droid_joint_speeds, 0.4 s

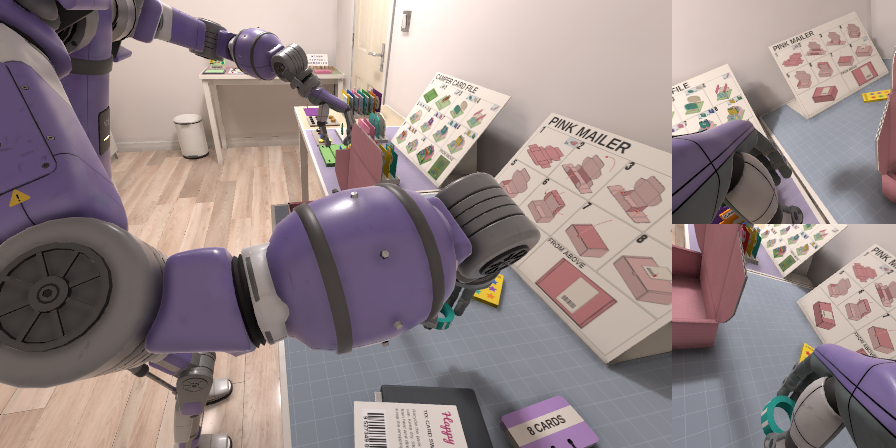R joints 49 51 -18 82 74 -73 -37, 510 -356 864, -10 -3 -99, 76 65 -10, 38, tips 15 21 124, 21 74 126, 4 74 125, -13 69 122. L joints 81 64 -73 117 51 -45 53, 501 163 935, 3 -26 -96, -97 23 -9, 32, tips 15 -23 125, 21 -70 125, 4 -70 125, -13 -71 122. Torso joints 455. Base. Camera 283 -606 1214, 23 79 -56, 97 -26 3

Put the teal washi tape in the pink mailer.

[-0.42, 0.28, -0.01, 0.95, -0.18, -0.11, 1.10, 0.76, 0.000, 0.000, 0.000, 0.000, 0.000, 0.000, 0.000, 0.000, 0.000, 0.000, 0.000, 0.000, 0.00, 0.00, 0.00, 0.00, 0.00, 0.00, 0.00, 0.67, 0.000, 0.000, 0.000, 0.000, 0.000, 0.000, 0.000, 0.000, 0.000, 0.000, 0.000, 0.000, -0.001, 0.000, 0.000, 0.000]
